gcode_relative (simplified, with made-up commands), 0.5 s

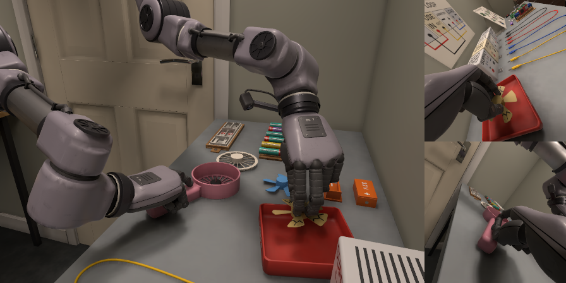R 424 6 8, -3 45 -89, 2 89 45, 0, tips 32 79 92, 26 110 121, 5 41 64, -11 38 58, -27 36 54. L 631 97 73, 9 -2 -100, -72 69 -8, 18, tips 14 -29 124, 22 -61 125, 5 -62 125, -12 -43 56, -28 -40 51. Base. Camera 807 -284 343, -64 67 -38, 73 69 0

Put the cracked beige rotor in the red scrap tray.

T2 G91 G1 X10.4 Y-2.0 Z0.3 A-0.1 B-0.2 C1.4 S3.0
